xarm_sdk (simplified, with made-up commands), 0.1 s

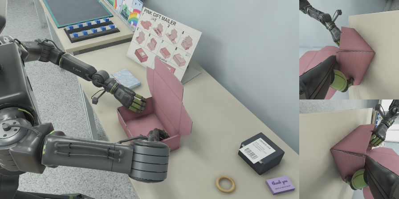R 509 -115 834, 74 -10 -67, 0 99 -15, 4, tips 14 36 123, 21 56 123, 4 54 125, -12 54 120, -27 53 108. L 508 129 848, 74 -15 -65, 3 98 -19, 13, tips 15 -33 123, 21 -61 124, 4 -60 127, -12 -59 122, -28 -59 109. Base. Camera 149 -746 1733, 32 68 -66, 90 -43 -1
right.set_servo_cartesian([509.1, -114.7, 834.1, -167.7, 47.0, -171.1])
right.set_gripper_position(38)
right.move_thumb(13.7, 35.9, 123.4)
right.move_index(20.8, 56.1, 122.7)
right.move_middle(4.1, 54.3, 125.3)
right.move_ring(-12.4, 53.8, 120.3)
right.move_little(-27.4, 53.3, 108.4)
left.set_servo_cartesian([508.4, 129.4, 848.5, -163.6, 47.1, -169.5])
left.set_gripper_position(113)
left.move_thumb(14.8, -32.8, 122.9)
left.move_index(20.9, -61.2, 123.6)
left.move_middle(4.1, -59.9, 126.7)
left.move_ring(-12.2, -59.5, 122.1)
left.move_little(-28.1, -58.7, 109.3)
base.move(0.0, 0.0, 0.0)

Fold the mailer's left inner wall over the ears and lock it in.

right.set_servo_cartesian([509.1, -114.3, 832.9, -167.7, 47.3, -171.2])
right.set_gripper_position(0)
right.move_thumb(16.9, 58.8, 114.3)
right.move_index(20.5, 50.7, 120.7)
right.move_middle(4.6, 45.5, 121.4)
right.move_ring(-12.3, 53.9, 120.2)
right.move_little(-27.5, 53.3, 108.4)
left.set_servo_cartesian([508.7, 130.3, 848.5, -163.3, 47.0, -169.2])
left.set_gripper_position(4)
left.move_thumb(18.8, -55.8, 114.9)
left.move_index(20.1, -53.5, 121.8)
left.move_middle(4.3, -48.3, 121.5)
left.move_ring(-12.1, -54.6, 120.2)
left.move_little(-28.0, -57.1, 109.2)
